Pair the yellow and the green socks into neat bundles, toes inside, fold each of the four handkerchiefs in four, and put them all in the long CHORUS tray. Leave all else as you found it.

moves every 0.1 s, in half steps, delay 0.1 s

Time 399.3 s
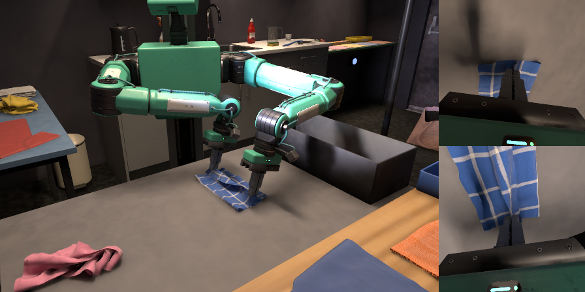C523 R491623494475595483421470447002e414557488 L521625453475595483421470447002e593569534

R498500502
hold
hold
hold
R500496500502500500538 L500494502500500500538
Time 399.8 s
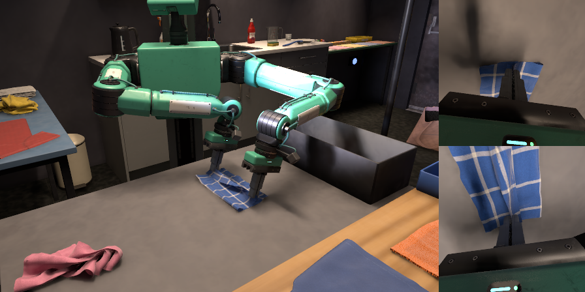C523 R492624494474595483421469447002e415558488 L522625453475595483421470447002e594569535

R500494502502500498500 L501492504
R500490502501500496500 L501488504502500498500
R498490502501500496500 L501486504503500495500
R498488502503500495500 L501484504503500495500e494486491
R500490502503500495500 L501486504503500495500
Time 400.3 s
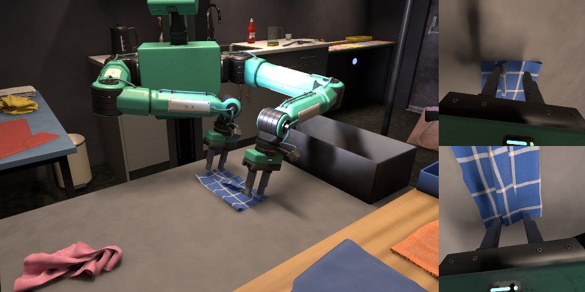C523 R492622494476596484420471447040e414558488 L522624453476596484420471447040e593568534

R500490502503500495500 L500484502
R500492502 L501488504501500496500
R500492502502500498500 L501490504
L498492502502500498500
hold
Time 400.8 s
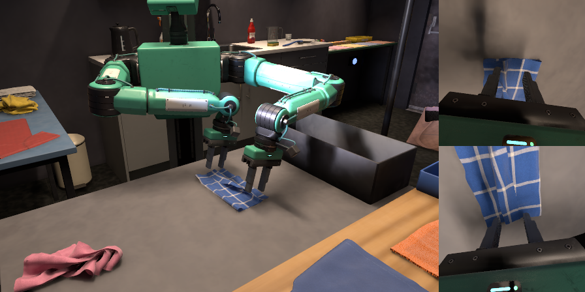C523 R492620494479597486420475446040e413557488 L523621454479597486420475446040e593566533

hold
L500498502
hold
hold
Le497482494
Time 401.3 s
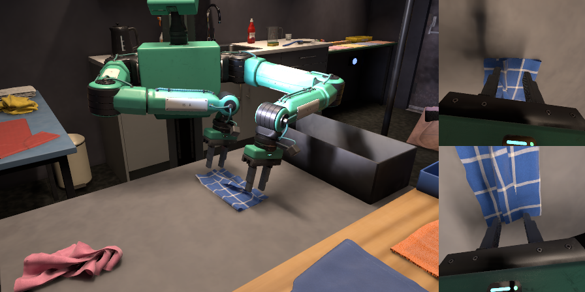C523 R492620494479597487420475446040e413557488 L523620454480597486420475446040e593566533

Le499458494
Re502504500 L496496501e497450492
Le497454492
Re500496498 Le495460493
hold
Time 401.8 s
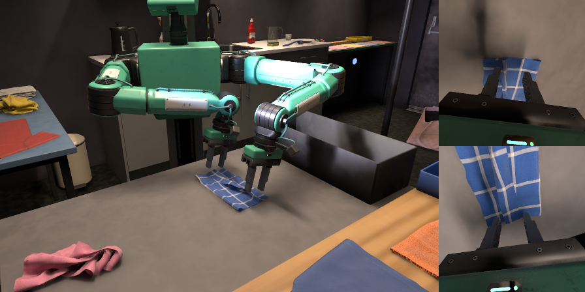C523 R492620494479597487420475446040e413557488 L523620454480597486420475446040e593557532

hold
hold
hold
R497494496501500496466 L496498499506500501490
R499490492505500493500 L491498495514500501500
R499486484506500491500 L486498492523502502500
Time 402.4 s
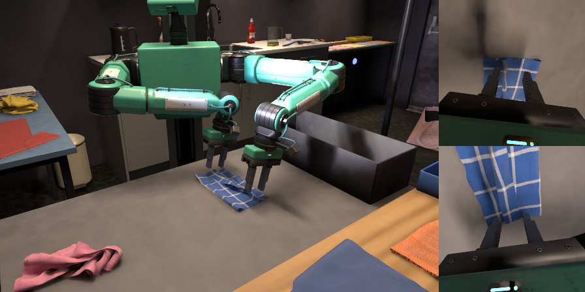C523 R492620494480597487419476446031e412557487 L523620454479597488420476445035e592554532

R500486478506500491500 L482500491527502503500
R503486473506500489500 L482500491529502505500
R505490473508500488500 L484500493529502505500
R507492470508500488500 L486500492529504503500
R509494468508500486500 L487502494529504503500e448508460
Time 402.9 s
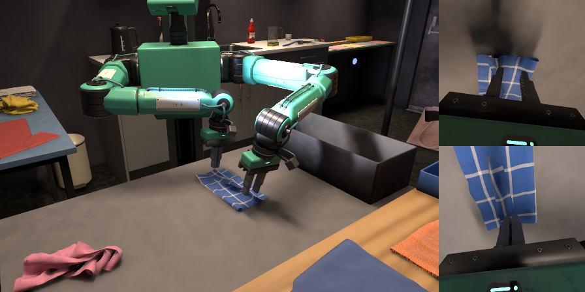C523 R493617487490599494418488444002e406559487 L519621451476596514419488442030e580556521

R513500459507500484500 L487506496525502506500
R518504452509500482500 L489510496523502506500
R523506447509500482500 L489516496519504505500
R523508447509500482500 L491518497517504505500
R522508451507500484500e509520503 L492518499515502503500
